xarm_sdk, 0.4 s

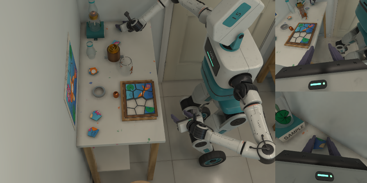R 539 -633 823, 31 -72 -62, -92 -40 0, 50. L 338 183 907, 13 -75 -64, -99 -17 0, 65. Base. Camera 737 962 2433, -11 -53 -84, -98 18 2
right.set_servo_cartesian([538.6, -633.0, 823.0, 179.8, -51.9, -66.2])
right.set_gripper_position(330)
left.set_servo_cartesian([337.6, 182.6, 906.7, 179.8, -49.9, -80.1])
left.set_gripper_position(430)
base.move(0.0, 0.0, 0.0)

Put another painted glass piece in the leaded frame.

right.set_servo_cartesian([541.3, -628.4, 853.8, 179.7, -51.9, -65.2])
right.set_gripper_position(265)
base.move(-0.2, 0.0, 0.0)
